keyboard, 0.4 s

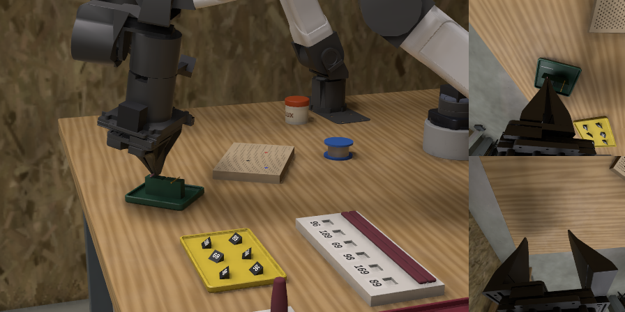R -137 258 1276, 2 100 -2, 39 -2 -92, 75. L -102 333 965, -16 98 12, 90 19 -39, 1. Camera 373, 0 31 95, 100 0 0

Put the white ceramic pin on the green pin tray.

L> a2 r2 w1 z15
